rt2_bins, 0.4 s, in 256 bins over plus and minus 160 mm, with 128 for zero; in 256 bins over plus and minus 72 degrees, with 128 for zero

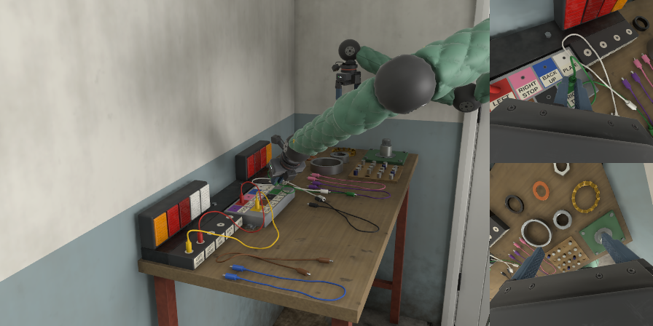R 887 5 256, 0 0 -100, 0 -100 0, 110. L 765 559 80, 66 -23 -71, -33 -94 0, 13. Camera -274 1626 604, 71 -64 -30, -67 -74 -3

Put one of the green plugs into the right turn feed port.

0 128 128 128 128 128 128 0 129 128 122 128 128 128 254
